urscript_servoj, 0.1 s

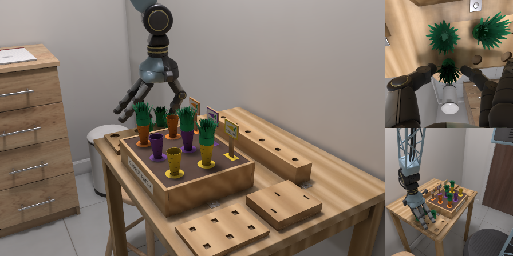R joints -76 79 -29 96 -103 -29 -7, 437 497 59, 0 0 -100, -100 -4 0, 52, tips 0 -39 176, 30 121 160, 0 36 178, -30 125 157. Torso joints 814. Camera 217 -503 472, 28 87 -42, 95 -31 0
servoj([-1.3245, 1.3745, -0.5031, 1.6680, -1.8046, -0.5075, -0.1302])
rq_move(168)
set_thumb([0.000, -0.039, 0.176])
set_index([0.030, 0.121, 0.160])
set_middle([0.000, 0.036, 0.178])
set_ring([-0.030, 0.125, 0.157])
set_torso([0.814])

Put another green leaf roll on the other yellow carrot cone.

servoj([-1.3210, 1.3831, -0.4984, 1.6611, -1.7995, -0.5026, -0.1341])
rq_move(181)
set_thumb([0.000, -0.036, 0.176])
set_index([0.030, 0.125, 0.157])
set_middle([0.000, 0.032, 0.178])
